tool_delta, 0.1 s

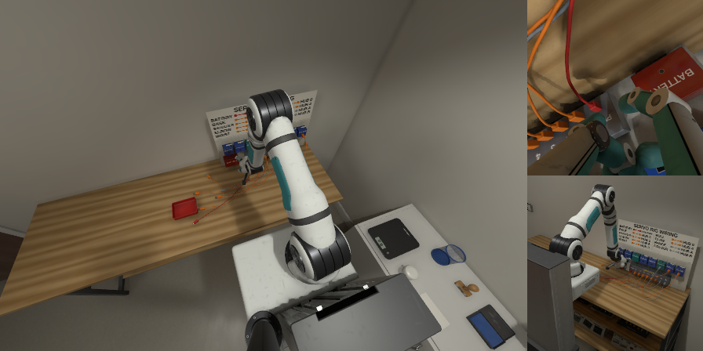R -106 852 660, -26 75 61, -30 -66 69, 36, tips 0 28 100, 17 -5 146, 16 20 108, -15 18 106, -17 -5 147. Camera 950, 0 83 56, 100 0 0

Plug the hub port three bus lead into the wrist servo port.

R556501495500508491499t500500500i500500500m500501500r500500500l500500500
